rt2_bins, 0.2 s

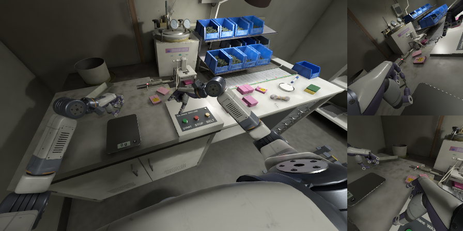R 533 -165 904, -7 58 -81, 97 24 8, 64, tips 16 -7 124, 15 101 125, 6 44 74, -10 40 66, -21 39 60. L 618 109 887, 17 -29 -94, -78 54 -31, 17, tips 17 -24 107, 17 -68 108, 6 -44 65, -10 -41 58, -22 -41 53. Base. Camera 123 -22 1331, 62 -21 -76, -31 -95 0

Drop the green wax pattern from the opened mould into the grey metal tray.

0 128 128 128 128 128 128 85 128 128 128 128 128 128 128 128 128 128 128 128 128 128 128 128 128 128 128 128 128 249 128 128 128 128 128 128 128 128 128 128 128 128 128 128 128 128 128 128
